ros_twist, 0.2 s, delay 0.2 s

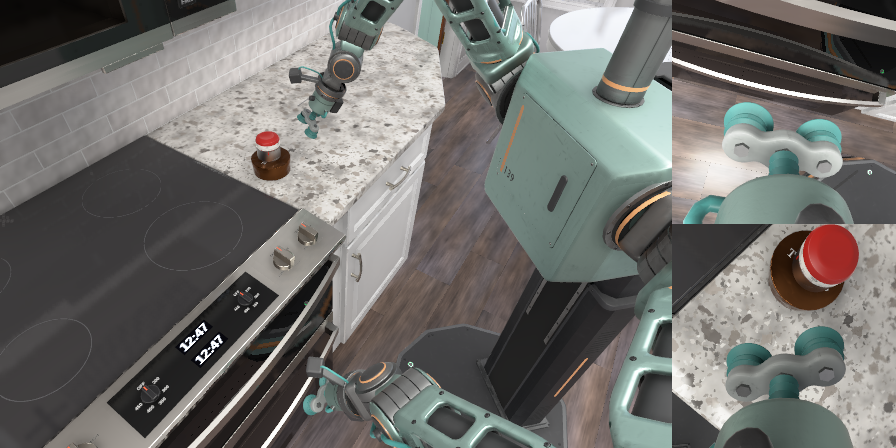R 460 -401 1074, 44 -18 -88, 23 -93 30, 40. L 527 163 887, 44 -44 -78, -70 -71 0, 40. Camera 564 487 1628, -14 -70 -70, -98 19 0

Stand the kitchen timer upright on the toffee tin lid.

right_twist: {linear: {x: 0.000, y: 0.000, z: 0.000}, angular: {x: 0.00, y: 0.00, z: 0.00}}
right_gripper: {position: 0.040}
left_twist: {linear: {x: 0.000, y: 0.000, z: 0.000}, angular: {x: 0.00, y: 0.00, z: 0.00}}
left_gripper: {position: 0.040}
